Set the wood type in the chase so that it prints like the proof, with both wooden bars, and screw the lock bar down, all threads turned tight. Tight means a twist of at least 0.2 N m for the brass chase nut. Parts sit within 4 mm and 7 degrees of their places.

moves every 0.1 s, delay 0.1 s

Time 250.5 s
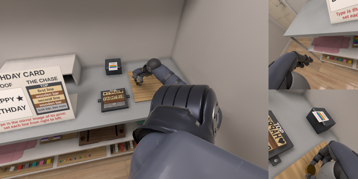C548 R503644392501600500431500573011t515528624i515563625m507545562r490542556l478542551e574607317 L351638249500600500587500451096t515512623i521394624m504394625r487393622l472396602e396583159 E440548

R485498490500470501500
R486498490500470501500
R486499490500470500500
R486499489500470500500
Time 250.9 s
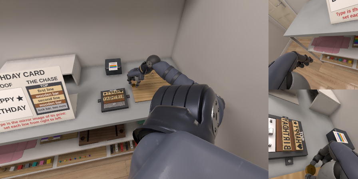C548 R497643387501600500406500534011t515528624i515563625m507545562r490542556l478542551e574601325 L350638249500600500587500451096t515512623i521394624m504394625r487393622l472396602e396583159 E440548

R487499489499470501500
R487499488499469501500
R488500488500469500500
R488501488500470500500
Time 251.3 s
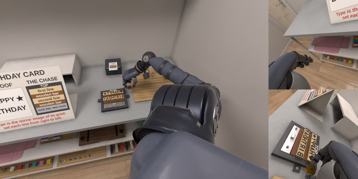C548 R491643382500600500401500487011t515528624i515563625m507545562r490542556l478542551e570597333 L351638249500600500587500451096t515512623i521394624m504394625r487393622l472396602e396583159 E440548

R488501487500470500500
R489501486500470500500
R489502485500470500500
R489503484500470501500
